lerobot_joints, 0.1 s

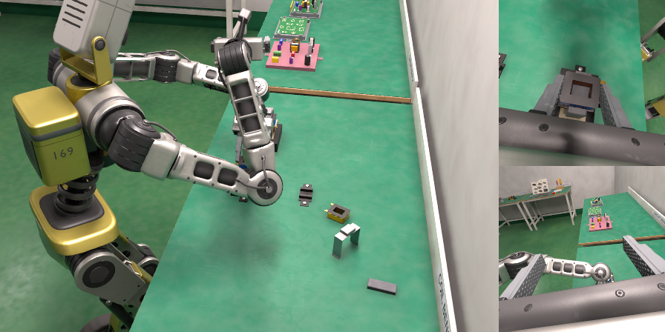R joints 57 23 -14 131 -117 83 14, 426 -54 426, 60 77 -21, 79 -61 5, 110. L joints 74 7 -86 58 -54 79 -89, 419 -89 88, -52 -55 -65, -72 69 0, 50. Torso joints 388. Base. Camera -275 -1150 972, 45 68 -58, 84 -55 0
{"right_j1.pos": 57.0, "right_j2.pos": 23.0, "right_j3.pos": -14.3, "right_j4.pos": 130.5, "right_j5.pos": -117.1, "right_j6.pos": 83.4, "right_j7.pos": 14.3, "right_grip.pos": 100, "left_j1.pos": 74.3, "left_j2.pos": 6.8, "left_j3.pos": -86.4, "left_j4.pos": 58.4, "left_j5.pos": -54.4, "left_j6.pos": 79.4, "left_j7.pos": -89.5, "left_grip.pos": 45, "t1.pos": 388.4, "forward.pos": 0.0, "left.pos": 0.0, "turn_left.pos": 0.0}

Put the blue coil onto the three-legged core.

{"right_j1.pos": 57.0, "right_j2.pos": 23.0, "right_j3.pos": -14.3, "right_j4.pos": 130.5, "right_j5.pos": -117.1, "right_j6.pos": 83.4, "right_j7.pos": 14.3, "right_grip.pos": 100, "left_j1.pos": 73.4, "left_j2.pos": 6.5, "left_j3.pos": -86.7, "left_j4.pos": 57.4, "left_j5.pos": -54.9, "left_j6.pos": 79.1, "left_j7.pos": -90.6, "left_grip.pos": 38, "t1.pos": 388.4, "forward.pos": 0.1, "left.pos": 0.0, "turn_left.pos": 0.0}
